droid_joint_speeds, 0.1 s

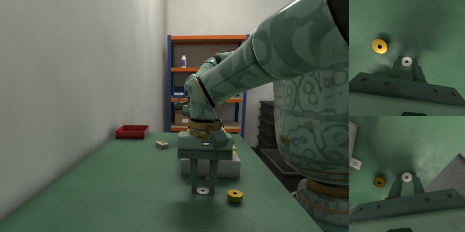R joints 100 58 -114 122 -128 83 1, 411 -261 13, -1 -1 -100, 66 -75 0, 27. L joints 97 48 -109 116 101 -85 2, 436 207 12, 1 0 -100, 100 -7 1, 27. Torso joints 249. Base. Camera 499 654 249, 0 -99 -17, -100 0 0

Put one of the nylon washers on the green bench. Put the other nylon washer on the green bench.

[0.00, 0.00, 0.00, 0.00, 0.00, 0.00, 0.00, 0.81, 0.00, 0.00, 0.00, 0.00, 0.00, 0.00, 0.00, 0.81, 0.000, 0.000, 0.000, 0.00]
